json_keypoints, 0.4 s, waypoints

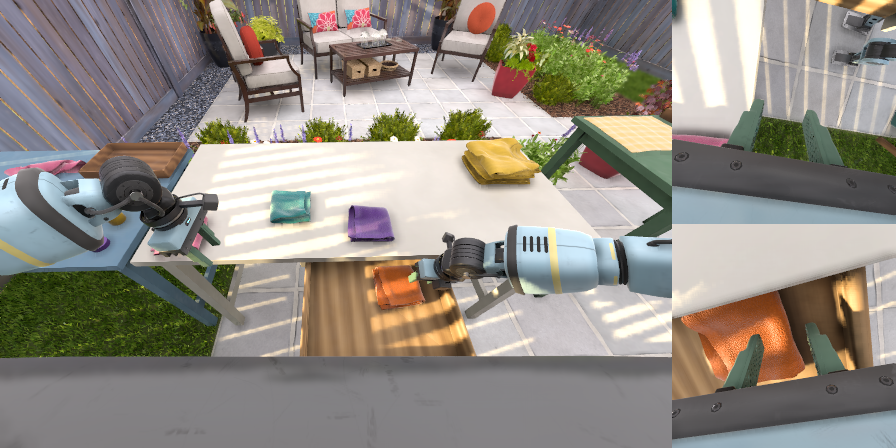R 457 -255 724, 21 16 -96, 1 -99 -17, 48. L 439 289 912, 0 -17 -99, -100 1 0, 45. Base. Head 0 52. Camera 162 0 1361, 62 0 -78, 0 -100 0
{"right": {"points": [431.4, -274.9, 839.2, 456.9, -221.5, 729.4, 457.2, -288.9, 718.0]}, "left": {"points": [438.8, 309.6, 1029.7, 406.7, 289.3, 911.4, 471.5, 288.7, 911.6]}, "base": [0.0, 0.0, 0.000], "head": [-0.001, 0.899]}

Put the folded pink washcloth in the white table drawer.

{"right": {"points": [430.7, -275.0, 846.1, 456.1, -221.8, 736.1, 456.4, -289.1, 724.8]}, "left": {"points": [439.4, 311.2, 1029.6, 407.6, 290.2, 911.3, 472.4, 290.9, 911.5]}, "head": [0.001, 0.898]}
